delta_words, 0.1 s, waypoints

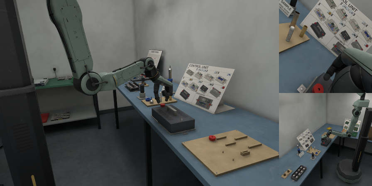R 127 351 1056, 0 100 -1, 87 1 50, 23, tips 20 27 148, 20 85 150, 8 52 89, -13 49 80. Base. Camera 1255, -1 27 96, 100 5 0

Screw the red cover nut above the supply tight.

R down 10 tipaway 1 ccw 11 close 1t501500500i500500500m500500500r500500500 B500500500
